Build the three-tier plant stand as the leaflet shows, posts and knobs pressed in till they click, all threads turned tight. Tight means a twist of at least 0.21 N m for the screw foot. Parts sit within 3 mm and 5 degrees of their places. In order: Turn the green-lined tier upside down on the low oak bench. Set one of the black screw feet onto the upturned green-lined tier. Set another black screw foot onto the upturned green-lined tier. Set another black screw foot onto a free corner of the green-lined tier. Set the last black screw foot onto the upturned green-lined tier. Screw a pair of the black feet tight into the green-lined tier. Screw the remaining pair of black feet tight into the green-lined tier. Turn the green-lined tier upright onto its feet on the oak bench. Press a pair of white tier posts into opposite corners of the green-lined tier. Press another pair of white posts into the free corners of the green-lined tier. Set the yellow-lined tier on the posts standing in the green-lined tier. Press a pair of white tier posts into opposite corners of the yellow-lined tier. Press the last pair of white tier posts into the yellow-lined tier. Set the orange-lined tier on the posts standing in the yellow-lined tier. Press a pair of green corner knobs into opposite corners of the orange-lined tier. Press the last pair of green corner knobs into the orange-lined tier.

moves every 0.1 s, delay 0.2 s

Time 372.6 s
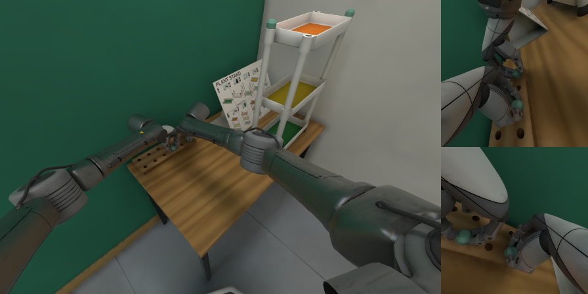C545 R459659426500600500448500585018t516533634i526568635m506568635r489544566e528592337 L442660407500600500457500410018t516467634i526434636m506432635r489456567e408594301 E485545

R510461495500501500500t502527490r500501497 L501478497t502473491r500499497e492489502
R517454493500502500500t502527490r500501497e533489512 L503466494t502474490r500499497
R521449492500503500500t502527490e536486511 L507461488t502474490i496515495r500499497
R524445492500503500500t502527490r500501498e534483511 L510460483t502474490i496514495
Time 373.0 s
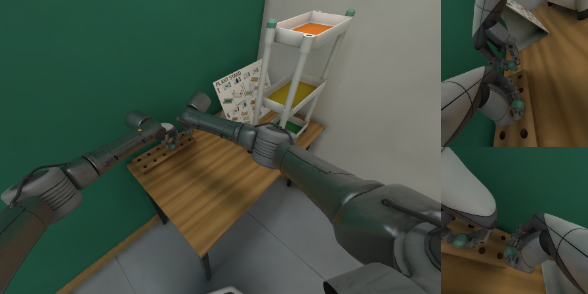C545 R462644424500600500449500586018t516533634i526568635m506568635r489545562e540590341 L442653406500600500457500410017t516467634i527435635m507432635r489456563e403590300 E485545

R525445492499503500500t502527490r500501499 L512461480t502474490r500499498
R525445492499503500500t502527490 L510469482t502474490
R525444492499503500500t502527490 L507478487t502474490r500498499
R524444493499503500500t502527490 L504488493t502474490
